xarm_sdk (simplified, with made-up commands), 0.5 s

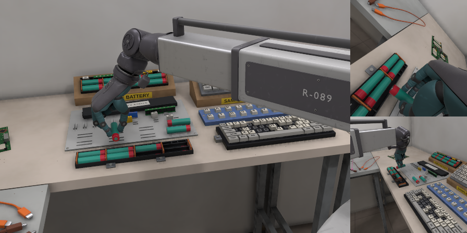R 712 265 43, 5 -14 -99, 28 95 -12, 13, tips 15 33 121, 24 62 123, 6 62 122, -8 28 65, -17 31 57. Base. Camera -117 513 494, 80 -41 -44, -47 -88 -4
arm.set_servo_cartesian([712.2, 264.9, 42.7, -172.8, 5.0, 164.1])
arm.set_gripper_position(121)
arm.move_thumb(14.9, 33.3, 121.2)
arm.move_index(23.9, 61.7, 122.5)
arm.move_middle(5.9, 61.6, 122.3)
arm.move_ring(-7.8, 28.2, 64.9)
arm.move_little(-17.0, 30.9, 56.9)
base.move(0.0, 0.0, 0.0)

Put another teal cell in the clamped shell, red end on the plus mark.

arm.set_servo_cartesian([656.7, 233.3, 42.6, -168.5, 11.9, 218.1])
arm.set_gripper_position(5)
arm.move_thumb(16.2, 48.3, 115.9)
arm.move_index(22.3, 54.9, 120.6)
arm.move_middle(5.5, 53.6, 118.9)
arm.move_ring(-7.9, 28.2, 63.7)
arm.move_little(-16.4, 30.6, 58.0)
base.move(-0.1, -0.1, 0.0)
